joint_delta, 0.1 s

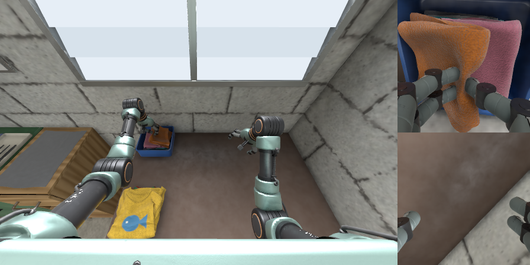R joints 13 -2 118 5 -111 -43, 511 -208 222, 34 10 -94, 65 69 31, 99, tips 0 -58 146, 12 58 146, -12 58 147. L joints 42 8 58 12 -93 -93, 655 282 140, 13 -11 -99, 1 99 -11, 3, tips 0 9 143, 12 -12 145, -12 -12 146. Torso joints 851. Base. Head 0 50. Camera 131 0 768, 64 0 -77, 0 -100 0

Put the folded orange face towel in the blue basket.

R500500500500500500501t500500500i500500501m500500500 L497495530503477510497t500475485i500522489m500523489 B500500500 E500500
